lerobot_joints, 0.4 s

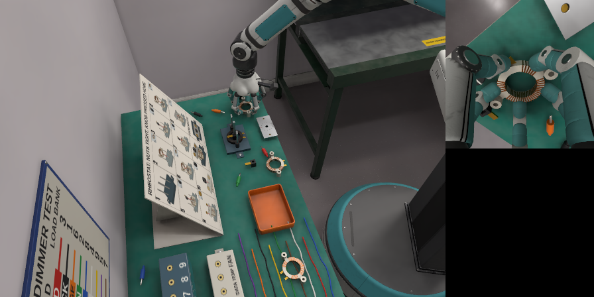R joints 14 64 73 0 43 -35, 680 -148 18, -1 0 -100, 93 37 -1, 49, tips 0 -30 146, 29 -10 146, 20 27 146, -20 27 146, -29 -10 146. Torso joints 753. Camera 555 717 884, 16 -60 -78, -98 -17 -7
{"j1.pos": 13.5, "j2.pos": 63.9, "j3.pos": 73.3, "j4.pos": 0.0, "j5.pos": 43.3, "j6.pos": -35.4, "grip.pos": 31, "thumb_x.pos": 0.0, "thumb_y.pos": -29.8, "thumb_z.pos": 145.9, "index_x.pos": 29.0, "index_y.pos": -9.8, "index_z.pos": 146.0, "middle_x.pos": 20.0, "middle_y.pos": 26.8, "middle_z.pos": 146.1, "ring_x.pos": -19.9, "ring_y.pos": 27.3, "ring_z.pos": 145.8, "little_x.pos": -29.3, "little_y.pos": -9.8, "little_z.pos": 146.0, "t1.pos": 753.3}

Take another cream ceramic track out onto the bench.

{"j1.pos": 13.4, "j2.pos": 64.4, "j3.pos": 73.0, "j4.pos": -0.1, "j5.pos": 42.9, "j6.pos": -35.3, "grip.pos": 26, "thumb_x.pos": 0.0, "thumb_y.pos": -28.8, "thumb_z.pos": 145.9, "index_x.pos": 28.0, "index_y.pos": -9.9, "index_z.pos": 145.9, "middle_x.pos": 19.9, "middle_y.pos": 25.7, "middle_z.pos": 146.0, "ring_x.pos": -19.9, "ring_y.pos": 26.2, "ring_z.pos": 145.8, "little_x.pos": -28.3, "little_y.pos": -9.9, "little_z.pos": 146.0, "t1.pos": 753.2}
